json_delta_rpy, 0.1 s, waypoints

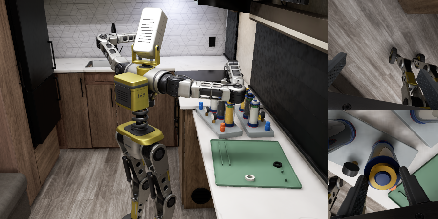R 435 -282 199, 1 0 -100, 20 -98 0, 50. L 359 395 295, 0 0 -100, 0 -100 0, 110. Base. Camera -1020 -1314 862, 62 69 -38, 74 -67 -1

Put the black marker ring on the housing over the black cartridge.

{"right": {"position": {"x": -2.9, "y": -3.2, "z": 12.1}, "rotation": {"roll": 0.1, "pitch": 0.0, "yaw": -0.6}}, "left": {"position": {"x": -0.4, "y": -0.5, "z": 0.1}}}
